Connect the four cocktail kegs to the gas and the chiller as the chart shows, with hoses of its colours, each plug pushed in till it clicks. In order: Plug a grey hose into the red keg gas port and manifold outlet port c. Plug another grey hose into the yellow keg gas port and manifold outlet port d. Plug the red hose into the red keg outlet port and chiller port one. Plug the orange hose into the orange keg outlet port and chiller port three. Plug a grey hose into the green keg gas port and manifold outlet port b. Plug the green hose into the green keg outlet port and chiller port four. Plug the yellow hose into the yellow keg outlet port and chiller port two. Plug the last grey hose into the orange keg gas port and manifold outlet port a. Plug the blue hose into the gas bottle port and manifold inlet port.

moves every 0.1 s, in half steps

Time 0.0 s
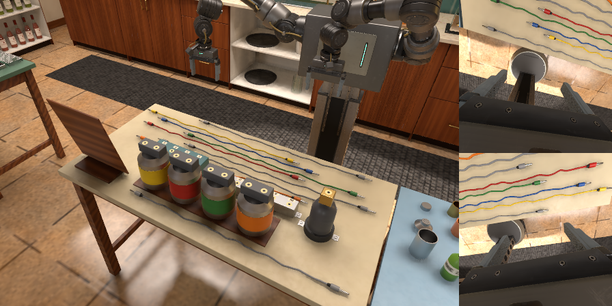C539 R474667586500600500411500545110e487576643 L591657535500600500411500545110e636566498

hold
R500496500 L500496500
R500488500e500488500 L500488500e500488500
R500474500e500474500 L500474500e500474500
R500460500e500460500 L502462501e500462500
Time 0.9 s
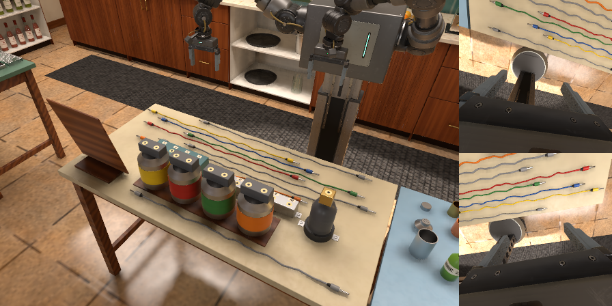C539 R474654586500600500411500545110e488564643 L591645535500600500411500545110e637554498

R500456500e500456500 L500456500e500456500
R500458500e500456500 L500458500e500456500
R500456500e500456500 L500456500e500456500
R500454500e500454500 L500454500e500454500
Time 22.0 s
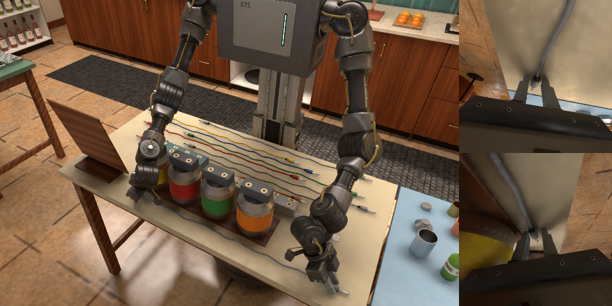C539 R413731469463584540450518415025e445653517 L578732376545585473550501586025e598654444

R490506487485500508500
R495504490488500505500
R495504493493500502475 L500506503502500501475
hold
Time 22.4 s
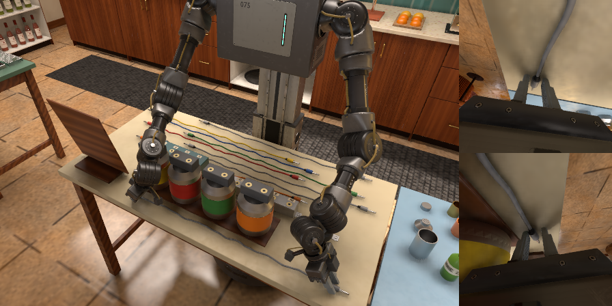C539 R412732468460585533449509414025e444655520 L578732376545585474550500586025e598654444

hold
hold
hold
hold
R498488499 L501492498
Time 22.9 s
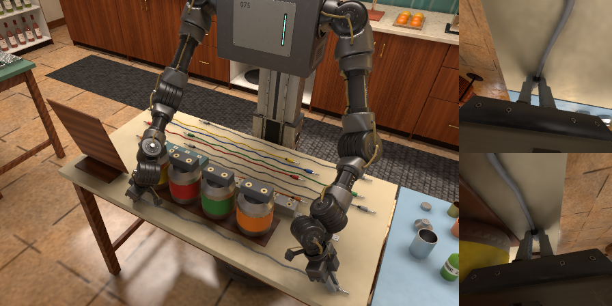C539 R412732467460586533449509414015e443655520 L578732376545586474550500587014e598654444

R498472496499500502500 L501476498
R495448478498500506500 L501444496495500503500
R493432459494500510500 L500416494488502505500
R489414446485498514500 L501394493477502509500
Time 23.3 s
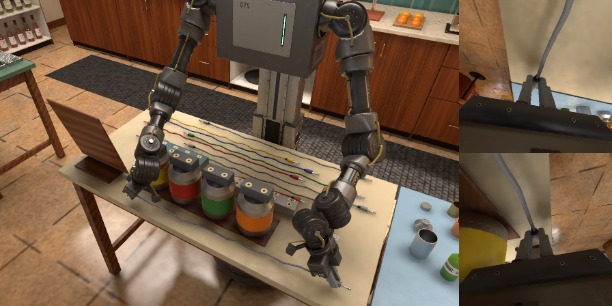C539 R411724463457585531449505414015e442654520 L578723376543586471551504586014e603656446

R486408446476496516500 L502386491471502512500
R487404466470490514500 L501388496469502515500
R489402488465488510500 L498390499469502515500
R495402512462486507500 L496398505470500514500
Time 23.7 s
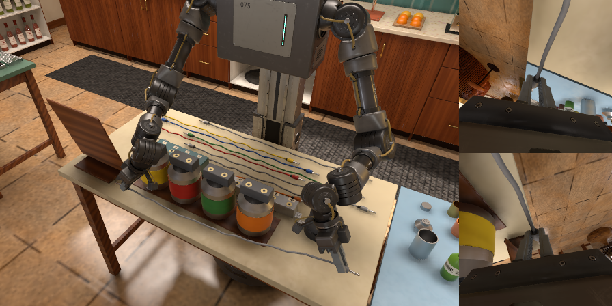C539 R409705456448585512455485412015e436655527 L578702375534582453551526582014e614657453

R500400524462486507500 L496400507471500515500
R507402538464486506500 L495406509474500515500
R513404543463486503500e479520592 L497412510474500515500
R519402548462488501500e486518590 L497412510474500515500
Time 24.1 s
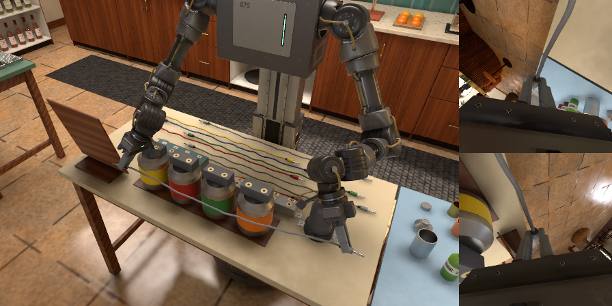C539 R410685462446583485464461415015e431660544 L577683376526575439547545576014e620658456

R524400549462490501500e491514584 L498412511474500515500
R528402550461492503500e497512574 L498414514476498516500
R533404547463492503500e495506564 L503416515476498516500
R534416540469496502500e493502544 L506424518481498513500
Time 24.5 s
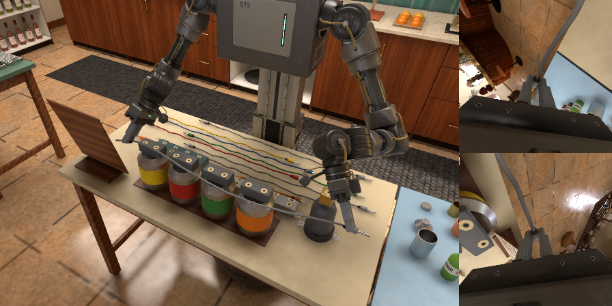C539 R416666471446575461470439427015e430662559 L577666379519566427541562567014e626656458

R532428533477500502500e493498523 L510436519485498508500e519496508
R524452524487502500500e498500509 L508456518490498505500e511500509
R514472515e502500501 L510472513e506502508
R506488508e503502500 L506488508e499506507
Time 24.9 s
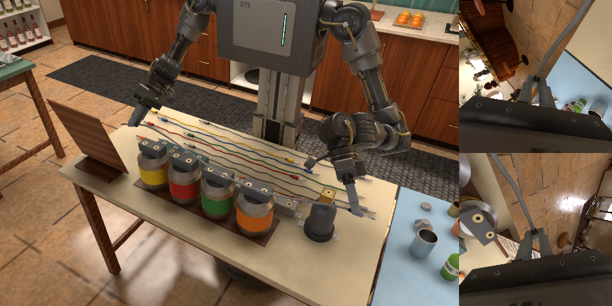C539 R421655477446570453470432434015e430662562 L578656383517561423537569562014e628657460

R502496504500500500500 Le500502503
hold
hold
R500500500
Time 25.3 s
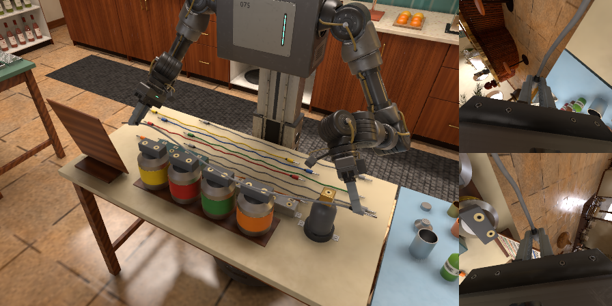C539 R421655477446570453470432434015e430662562 L579656383517561423537569562014e628657461

B494500500
B482500500
B468500500
L505494510499500502500 B455500500
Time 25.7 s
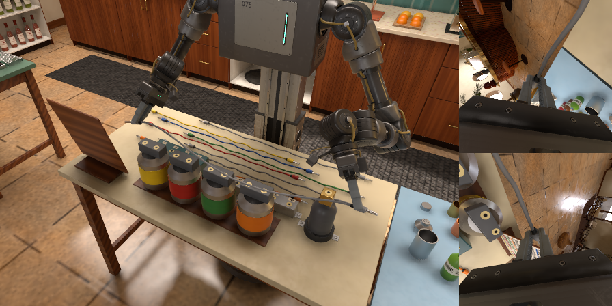C539 R423656481446570453470432433015e433662568 L582657388517561423537568563014e631657467

L507492514 B446500500
B439500499
B438500499
B437500500
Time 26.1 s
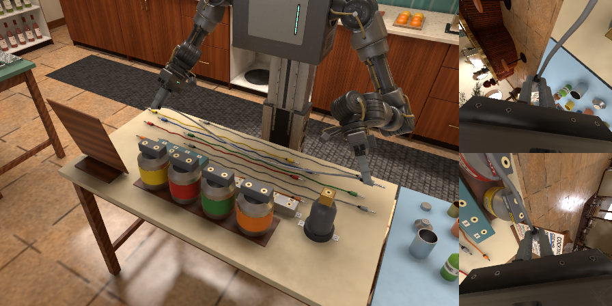C539 R437655505446570453470432434015e445662590 L594655411517561423537569562014e644657488

B443500500
B450500500
B460500500
B473500500
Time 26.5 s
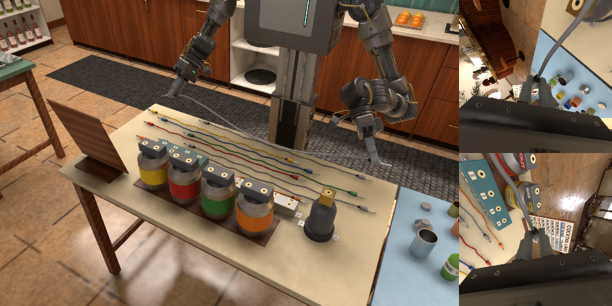C539 R448654524446569452470431434015e456662608 L606655430517561422537569562014e654657507

B487500500
hold
hold
hold
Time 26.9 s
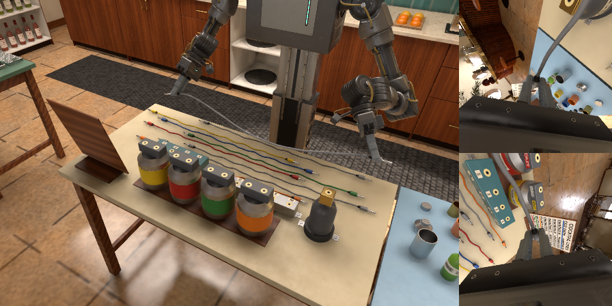C539 R449655526446570453470432433015e458662611 L607656432517561423537569562014e656657510

hold
hold
hold
hold
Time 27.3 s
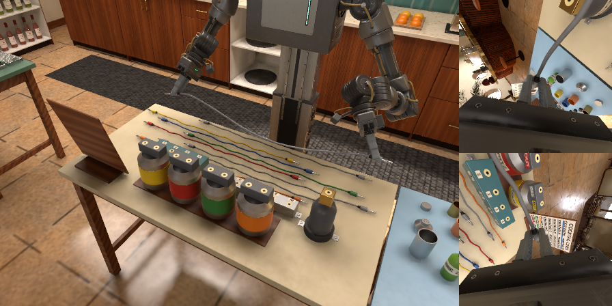C539 R449654526446570453470432434015e458662611 L607655433517561423537569562014e656657510

hold
hold
hold
hold
